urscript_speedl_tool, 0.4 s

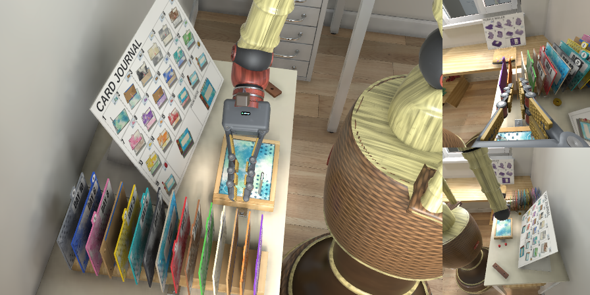R 79 948 678, -7 51 -86, -99 9 14, 13. Camera 1876, 3 77 64, 100 -5 0

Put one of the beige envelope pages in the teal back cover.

speedl(in_tool([0.002, 0.003, 0.074, 0.00, 0.00, 0.00]), a=5)
rq_move(231)
